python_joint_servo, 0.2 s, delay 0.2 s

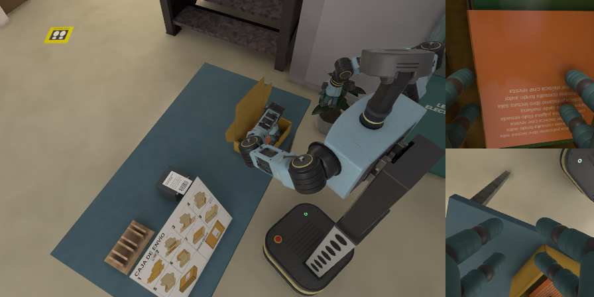R joints 52 85 -74 133 68 -73 -84, 352 -301 980, 11 0 -99, -70 71 -7, 28, tips 19 -22 131, 19 22 131, -19 22 131, -19 -21 131. L joints 56 4 -91 67 50 -73 -97, 463 -24 833, 15 3 -99, 97 21 15, 79, tips 18 48 131, 19 -48 131, -19 -48 131, -19 47 131. Torso joints 815. Base. Camera -119 676 2121, 43 -32 -84, -64 -77 -4
right.servo_j([0.916, 1.484, -1.292, 2.325, 1.185, -1.267, -1.466])
right.gripper.move(0.028)
right.move_thumb(0.019, -0.022, 0.131)
right.move_index(0.019, 0.022, 0.131)
right.move_middle(-0.019, 0.022, 0.131)
right.move_ring(-0.019, -0.021, 0.131)
left.servo_j([0.971, 0.076, -1.590, 1.178, 0.871, -1.271, -1.701])
left.gripper.move(0.079)
left.move_thumb(0.018, 0.048, 0.131)
left.move_index(0.019, -0.048, 0.131)
left.move_middle(-0.019, -0.048, 0.131)
left.move_ring(-0.019, 0.047, 0.131)
torso.move(0.815)
base.move(0.000, 0.000, 0.000)

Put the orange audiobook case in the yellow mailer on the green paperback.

right.move_thumb(0.019, -0.022, 0.130)
right.move_ring(-0.019, -0.022, 0.131)
left.servo_j([0.969, 0.082, -1.593, 1.198, 0.865, -1.277, -1.687])
left.gripper.move(0.080)
left.move_index(0.019, -0.049, 0.131)
left.move_ring(-0.019, 0.048, 0.131)
